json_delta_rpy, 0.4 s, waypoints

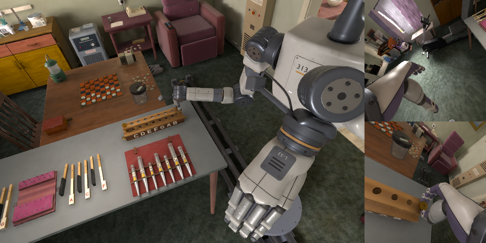R 201 -629 910, 0 -1 -100, -55 -84 1, 17, tips 10 31 123, 25 62 125, 9 63 125, -10 43 56, -22 41 51. L 571 88 1417, 0 0 -100, -100 0 0, 96, tips 15 12 123, 21 -106 124, 4 -106 125, -13 -107 122, -28 -104 102. Base. Camera 748 147 1816, -40 -55 -74, -74 67 -10

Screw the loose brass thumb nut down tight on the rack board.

{"right": {"position": {"x": 2.0, "y": 0.5, "z": -0.1}, "rotation": {"roll": 0.3, "pitch": 0.0, "yaw": 0.3}, "grip": 0.38, "thumb": {"thumb_x": 0.6, "thumb_y": -11.7, "thumb_z": 0.4}, "index": {"index_x": 0.8, "index_y": 9.7, "index_z": 0.0}, "middle": {"middle_x": -3.5, "middle_y": 12.5, "middle_z": 0.3}, "ring": {"ring_x": 0.0, "ring_y": -1.5, "ring_z": 4.0}, "little": {"little_x": 0.0, "little_y": -1.5, "little_z": 3.0}}, "left": {"position": {"x": 1.0, "y": 0.0, "z": -0.5}}}
